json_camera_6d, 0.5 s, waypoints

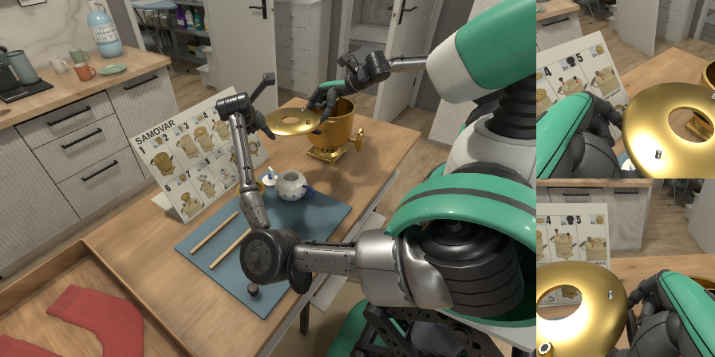R 144 -195 914, -44 82 38, -45 -56 69, 32, tips 16 14 124, 15 80 125, 7 43 74, -10 40 66, -21 39 60. L -6 -138 862, 54 45 71, 46 55 -70, 32, tips 16 -14 124, 15 -80 125, 6 -44 74, -10 -40 66, -21 -39 60. Base. Camera 699, -6 -76 -65
{"right": {"position": [0.144, -0.195, 0.914], "rotation": [-0.778, -0.131, -0.614, -0.452, -0.562, 0.693], "gripper": 0.032, "thumb": [0.016, 0.014, 0.124], "index": [0.015, 0.080, 0.125], "middle": [0.007, 0.043, 0.074], "ring": [-0.010, 0.040, 0.066], "little": [-0.021, 0.039, 0.060]}, "left": {"position": [-0.006, -0.138, 0.862], "rotation": [0.706, -0.702, -0.092, 0.458, 0.551, -0.698], "gripper": 0.032, "thumb": [0.016, -0.014, 0.124], "index": [0.015, -0.080, 0.125], "middle": [0.006, -0.044, 0.074], "ring": [-0.010, -0.040, 0.066], "little": [-0.021, -0.039, 0.060]}, "base": [0.000, 0.000, 0.000]}

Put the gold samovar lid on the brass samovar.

{"right": {"position": [0.213, -0.279, 0.952], "rotation": [-0.776, -0.130, -0.617, -0.455, -0.562, 0.691], "gripper": 0.030, "thumb": [0.017, 0.015, 0.125], "index": [0.016, 0.077, 0.125], "middle": [0.007, 0.043, 0.073], "ring": [-0.010, 0.040, 0.066], "little": [-0.021, 0.039, 0.060]}, "left": {"position": [0.067, -0.222, 0.902], "rotation": [0.706, -0.702, -0.093, 0.459, 0.554, -0.694], "gripper": 0.030, "thumb": [0.018, -0.016, 0.124], "index": [0.015, -0.079, 0.125], "middle": [0.006, -0.044, 0.074], "ring": [-0.010, -0.040, 0.065], "little": [-0.021, -0.039, 0.059]}, "base": [0.000, 0.000, 0.000]}
